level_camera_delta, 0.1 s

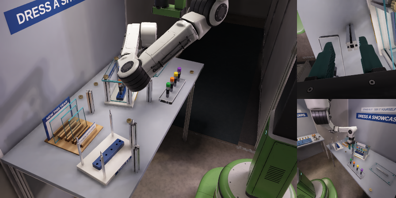R 9 698 1119, 0 100 -1, -94 0 35, 44. Base. Camera 906, 1 61 79, 100 -1 0

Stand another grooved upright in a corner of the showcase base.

R505501526501498500500
